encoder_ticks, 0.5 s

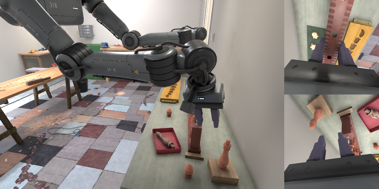R joints 33 -8 19 68 -25 -86 -63, 652 -207 858, 26 26 -93, -94 28 -18, 34. L joints 40 4 -4 58 30 -100 61, 632 301 869, -1 0 -100, -100 0 1, 35. Torso joints 771. Base. Camera 570 -662 1123, -23 89 -38, 97 24 -3
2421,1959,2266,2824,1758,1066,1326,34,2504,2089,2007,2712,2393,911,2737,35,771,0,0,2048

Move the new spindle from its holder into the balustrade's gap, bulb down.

2586,2015,2403,2532,1834,1145,1334,34,2504,2090,2007,2712,2393,909,2737,1,771,0,0,2048
